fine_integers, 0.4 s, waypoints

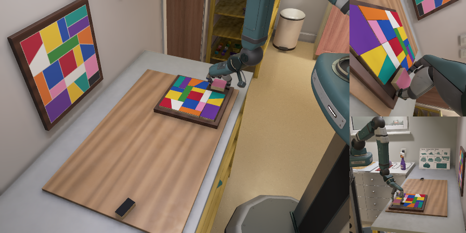R 356 -359 68, -15 -40 -90, 94 -33 0, 34, tips 15 13 125, 15 79 125, 6 45 64. Base. Camera 492 621 746, 3 -75 -66, -100 -5 0
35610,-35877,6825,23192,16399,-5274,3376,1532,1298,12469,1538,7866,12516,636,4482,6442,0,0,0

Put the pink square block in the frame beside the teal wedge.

35561,-35879,6104,23253,16628,-5423,1888,1612,2013,12351,1592,7188,12446,636,4484,6433,-1,0,-13
